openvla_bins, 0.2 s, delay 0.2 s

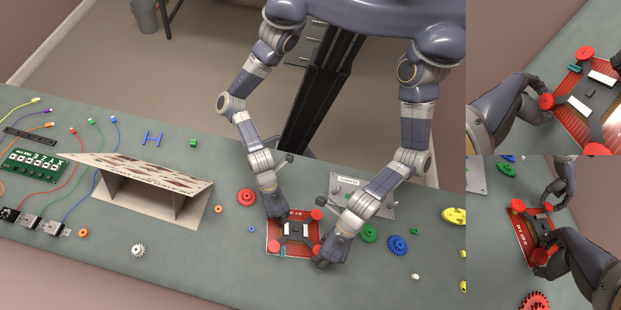R 149 195 893, -4 47 88, 54 75 -37, 46, tips 16 16 124, 24 77 125, 6 77 125, -10 40 63, -22 39 56. L 287 317 832, -4 47 88, 46 -78 43, 47, tips 15 -16 124, 24 -77 126, 7 -78 126, -10 -41 62, -22 -40 57. Base. Camera 921, 3 -47 -88

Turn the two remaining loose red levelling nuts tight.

127 128 128 131 90 55 123 128 128 128 128 128 128 128 128 128 128 128 129 128 128 129 128 129 128 131 88 54 124 128 128 128 128 128 128 128 128 128 128 128 129 128 128 129 128 128 128
